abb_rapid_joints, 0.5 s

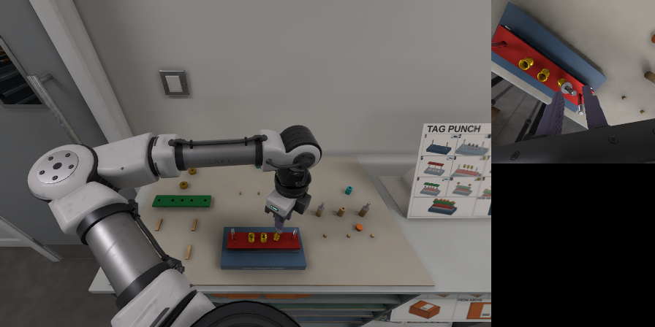R joints -54 102 76 137 -109 -90 45, 536 -95 1010, -1 0 -100, 77 -64 -1, 26. Torso joints 657. Base. Head 0 42. Camera 254 0 1455, 74 0 -67, 0 -100 0
MoveAbsJ [-53.7,102.2,76.2,137.4,-109.0,-90.1,44.5], vmax, fine, tool0;
g_MoveTo 26.0;
Set_torso [656.9];
Set_base [0.0,0.0,0.0];
Set_head [-0.1,42.1];

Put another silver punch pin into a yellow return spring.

MoveAbsJ [-53.6,101.4,77.8,137.9,-107.2,-89.4,44.2], vmax, fine, tool0;
Set_base [-0.2,-0.2,0.0];
